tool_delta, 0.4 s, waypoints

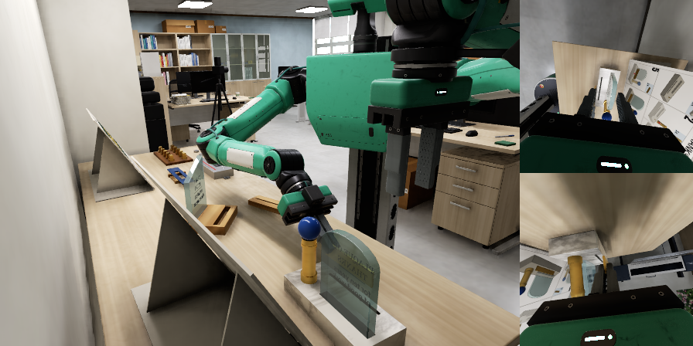R 123 334 558, 37 56 -74, 89 0 45, 3. L 178 142 378, -1 100 0, -89 -1 -45, 40. Camera 411, -1 31 95, 100 4 0

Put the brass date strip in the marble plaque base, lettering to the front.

R482480534500494500497 L500500500
